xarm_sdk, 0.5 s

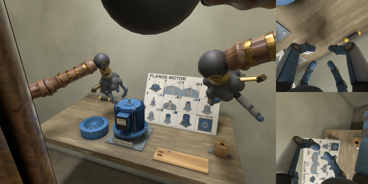R 580 -411 291, 77 -27 -57, -33 61 -73, 22, tips 0 -21 163, 146 0 158, 0 21 163, -146 0 157. L 711 186 135, 47 3 -88, -23 97 -8, 64, tips 0 42 179, 42 0 179, 0 -42 178, -42 0 178. Base. Camera -138 -316 569, 85 35 -39, 37 -93 -2
right.set_servo_cartesian([579.9, -410.6, 290.5, -128.3, 22.4, -125.8])
right.set_gripper_position(97)
right.move_thumb(0.0, -21.1, 163.1)
right.move_index(145.6, 0.0, 157.6)
right.move_middle(-0.2, 20.7, 163.4)
right.move_ring(-145.6, 0.0, 157.3)
left.set_servo_cartesian([711.0, 185.5, 135.1, -174.6, 27.7, -164.4])
left.set_gripper_position(280)
left.move_thumb(0.0, 42.3, 178.8)
left.move_index(42.1, 0.0, 179.0)
left.move_middle(-0.2, -41.7, 178.4)
left.move_ring(-41.7, -0.2, 178.4)
base.move(0.0, 0.0, 0.0)

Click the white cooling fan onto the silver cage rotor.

right.move_index(144.9, 0.0, 158.2)
right.move_ring(-145.2, 0.0, 158.1)
left.set_servo_cartesian([735.2, 144.1, 105.4, -175.3, 16.7, -161.0])
left.set_gripper_position(283)
left.move_thumb(0.0, 41.8, 178.4)
left.move_index(42.5, 0.0, 178.8)
left.move_middle(-0.2, -42.1, 178.6)
left.move_ring(-42.1, -0.2, 178.6)
base.move(0.0, 0.1, 0.0)
